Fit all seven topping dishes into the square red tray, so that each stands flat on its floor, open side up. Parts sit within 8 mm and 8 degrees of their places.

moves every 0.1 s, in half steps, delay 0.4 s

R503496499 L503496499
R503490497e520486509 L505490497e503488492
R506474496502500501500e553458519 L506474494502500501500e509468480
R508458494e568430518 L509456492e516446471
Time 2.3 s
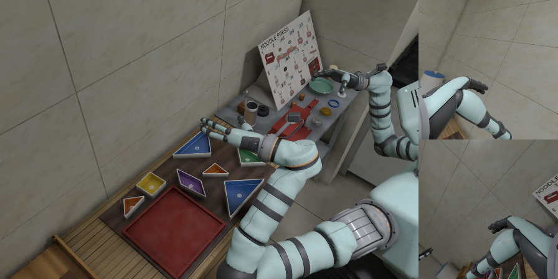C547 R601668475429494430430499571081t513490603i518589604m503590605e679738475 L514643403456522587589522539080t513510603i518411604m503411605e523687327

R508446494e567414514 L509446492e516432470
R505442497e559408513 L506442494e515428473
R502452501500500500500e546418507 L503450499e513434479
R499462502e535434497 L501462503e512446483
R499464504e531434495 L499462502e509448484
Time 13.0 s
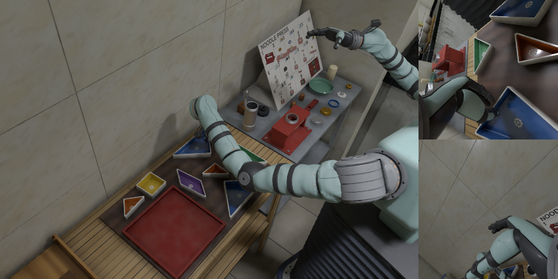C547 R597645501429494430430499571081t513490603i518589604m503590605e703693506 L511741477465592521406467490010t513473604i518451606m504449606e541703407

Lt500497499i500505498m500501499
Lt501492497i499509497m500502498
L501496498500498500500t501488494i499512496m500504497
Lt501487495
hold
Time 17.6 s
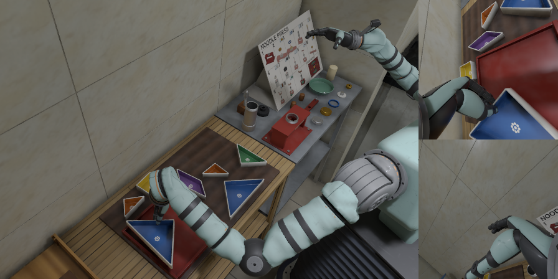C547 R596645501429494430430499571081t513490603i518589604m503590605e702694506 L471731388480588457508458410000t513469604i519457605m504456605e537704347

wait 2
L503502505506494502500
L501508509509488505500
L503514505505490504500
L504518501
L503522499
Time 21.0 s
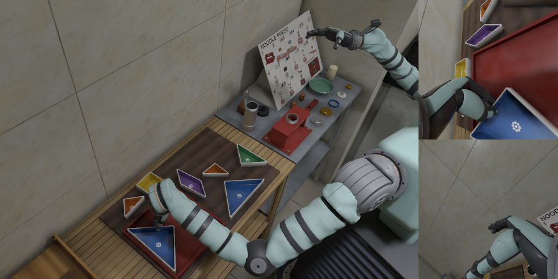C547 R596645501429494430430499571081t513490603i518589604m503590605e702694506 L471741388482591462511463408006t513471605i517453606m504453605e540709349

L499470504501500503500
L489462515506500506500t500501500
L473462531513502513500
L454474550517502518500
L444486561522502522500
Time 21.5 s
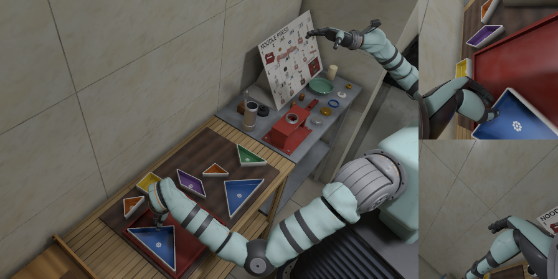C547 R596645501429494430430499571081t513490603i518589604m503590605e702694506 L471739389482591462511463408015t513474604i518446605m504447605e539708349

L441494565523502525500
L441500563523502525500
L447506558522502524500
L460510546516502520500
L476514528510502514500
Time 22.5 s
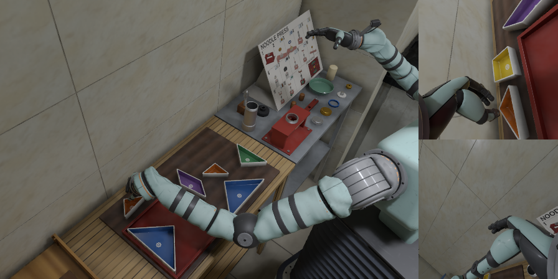C547 R596645501429494430430499571081t513490603i518589604m503590605e702694506 L446735413454588489515496401017t513475604i518446605m504446605e533706367

L502520501502500501500t500497500i500503500m500503500
L502528501t500495500i500505500m500505500e508508515
L503530499t500495500i500505500m500505500
L503520499t500495500i500505500m500505500
L504510499t500496500i500505500m500505500
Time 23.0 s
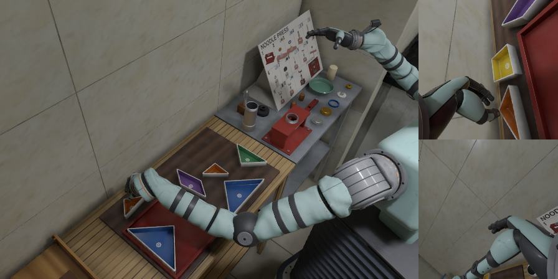C547 R597645501429494430430499571081t513490603i518589604m503590605e703694506 L446737414453588490515496401017t513475604i518446605m504446605e534707367

Lt500496500i500506500m500506500
Lt500495500i500506500m500506500
Lt500498500i500502500m500501500
Lt500494498i500504498m500502498
Lt501489495i499507496m500503497
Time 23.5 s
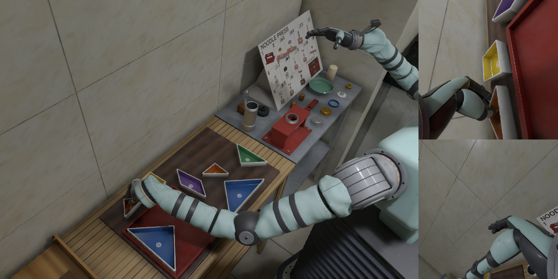C547 R596645501429494430430499571081t513490603i518589604m503590605e703693506 L446744414453588491515497401004t513469605i518452606m504453606e535709369

Lt502485494i499508496m500504497
hold
L503486499i500509496m500505498
L503472499t501486495
L504454499500498500500
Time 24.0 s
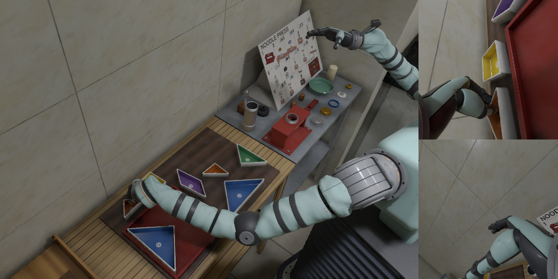C547 R597645501429494430430499571081t513490603i518589604m503590605e703693506 L446744414453588491515497401000t513468605i518456606m504456605e535709369

L507440498500496500500
L516442495500490500500
L528454492500480500500
L539472490500472500500
L546484488500468500500
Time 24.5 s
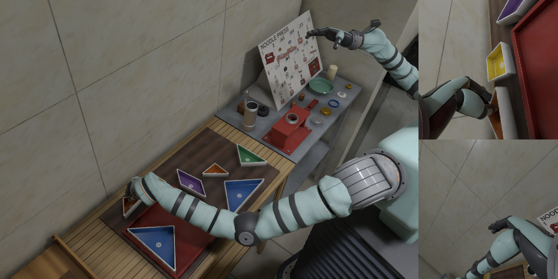C547 R596645501429494430430499571081t513490603i518589604m503590605e703693506 L446739414453588490515497401000t513467604i518456605m503456605e535708368

L548492488500464500500
L549496487501464498500e534536507
L549498487501464498500
L549498487498464499500
L549496487498464499500
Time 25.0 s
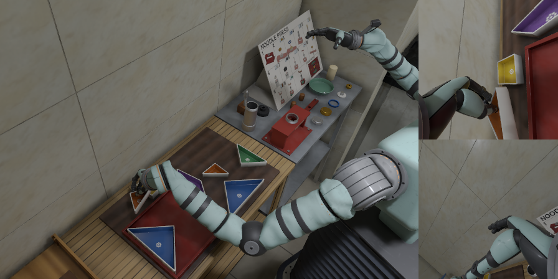C547 R596645501429494430430499571081t513490603i518589604m503590605e703693506 L454730412456588481535497406000t513467604i518456605m503456605e539712363

L549498487499462497500
L549498487499462497500
L549498487498464499500
L549498487498464499500
L549498487499464497500
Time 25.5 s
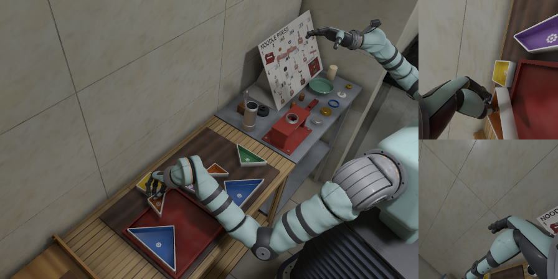C547 R596645501429494430430499571081t513490603i518589604m503590605e702694506 L466730408464588468562497422000t513467604i518456605m503456605e549721365

L549498487499464497500
L548498488499462497500
L549498487499462497500
L549498487498464499500
L549498487498464499500
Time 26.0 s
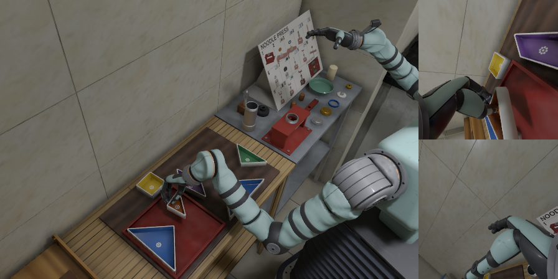C547 R597645501429494430430499571081t513490603i518589604m503590605e702694506 L481730404480588457587497451000t513467604i518456605m503456605e559728373

L546500488499464497500
L540502488499470497500
L533504490499476497500
L521506494499484497500
L511506497498490499500
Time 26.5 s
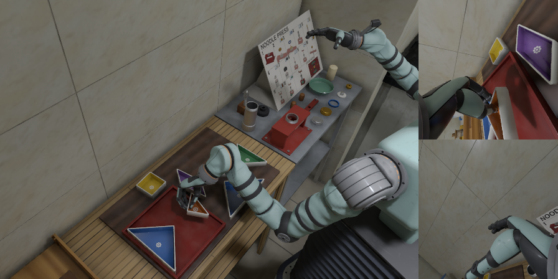C547 R597645501429494430430499571081t513490603i518589604m503590605e702694506 L494730400496588453599496485000t513467605i518456605m503456605e570732385

L507504498
hold
hold
hold
hold
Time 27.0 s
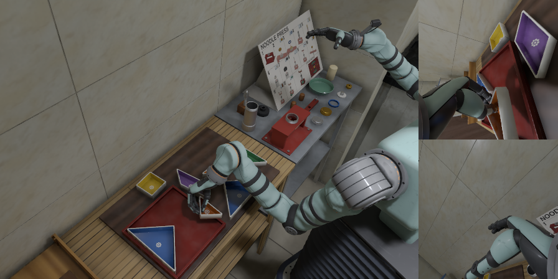C547 R597645501429494430430499571081t513490603i518589604m503590605e702694506 L502731398506588453600496505000t513467605i518456605m503456605e576732390

L499498497
L499500497
hold
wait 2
L497502497495496496500
L492508497491494495500
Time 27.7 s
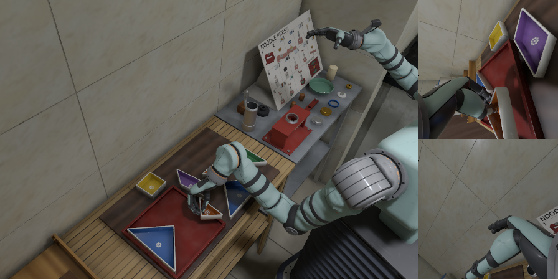C547 R597645501429494430430499571081t513490603i518589604m503590605e702694506 L502732398507588453600495505000t513467605i518456605m503456605e576732390

L494512498492496497500
L499516497
L503520499e501504485
L504520501e503504484
L504520501t501485494i498510496
L504518501
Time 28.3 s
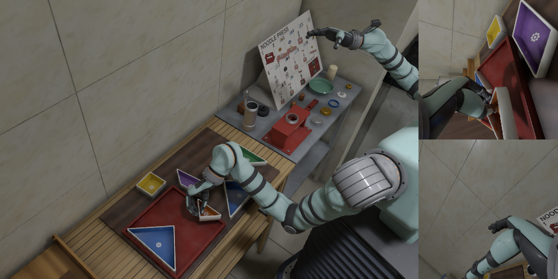C547 R597645502429494430430499571081t513490603i518589604m503590605e702694506 L501734397510585449599493509000t513467604i518456605m503456605e575732390

L502512501
L502506501
hold
L503498499
hold
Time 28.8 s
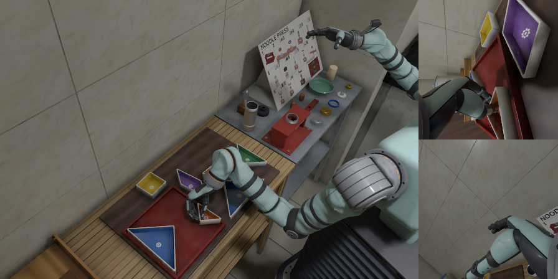C547 R597645501429494430430499571081t513490603i518589604m503590605e703694506 L501740398510585449599493509000t513467604i518456605m503456605e576733387

hold
Lt501489496i500507497m501503499
Lt500496499i500502499m500501500
L501494498t500501500i500499500m500499500
L501492498t500501500i500499500
Lt500502500i500498500m500498500
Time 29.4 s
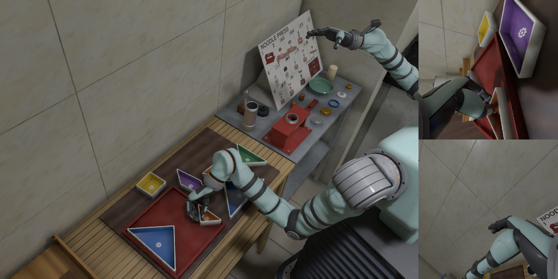C547 R597645501429494430430499571081t513490603i518589604m503590605e703694506 L502742398510585449599493509000t513467604i517456605m503456605e577733386

Lt500502500i500498500m500497500
Lt500505500i500494500m500493500
hold
hold
L501484498t500499500i501500500m501500500
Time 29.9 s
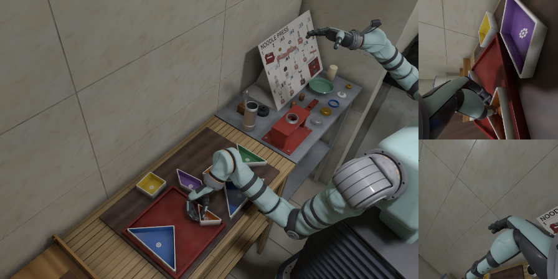C547 R597645501429494430430499571081t513490603i518589604m503590605e703694506 L502741398510585449599493509002t513469605i517454606m503455605e577733387

L501472503t500502500i501498500m500498500
L506464515500506500500m500498500
L509460530500516500500
L514472547502526501500
L516484560502532501500
